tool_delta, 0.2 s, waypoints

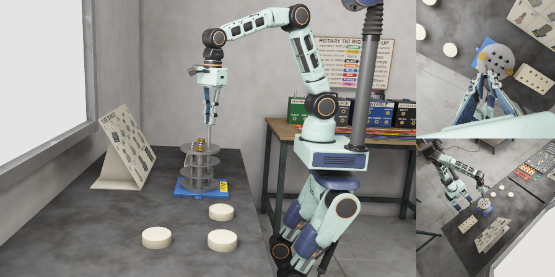R 15 230 1278, -1 100 1, -70 -1 71, 13. Base. Camera 1360, 1 23 97, 100 -4 0

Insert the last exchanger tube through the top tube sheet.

R500499545500500500487 B500500500
